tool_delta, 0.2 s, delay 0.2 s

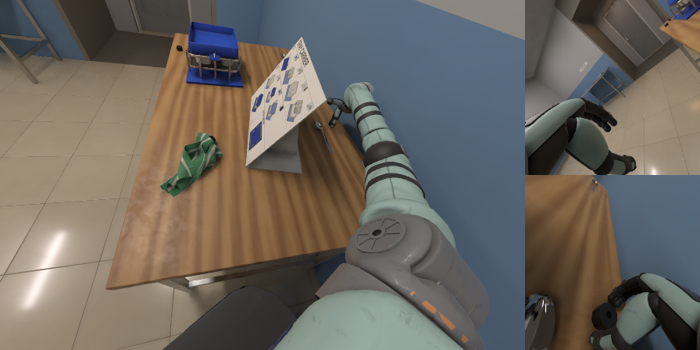R 404 430 670, 0 100 0, 39 0 92, 48, tips 12 9 104, 18 70 106, 3 69 105. L -400 343 66, -23 94 26, 63 34 -70, 48, tips 13 -9 104, 17 -69 105, 3 -70 105. Base. Head -38 40. Camera 445, 14 79 60, 98 -18 0

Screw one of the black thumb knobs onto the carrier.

R500500501500500500482t500511500i500490500m500490500 L500500501500500500499t500500500i500500500m500500500 B500500500
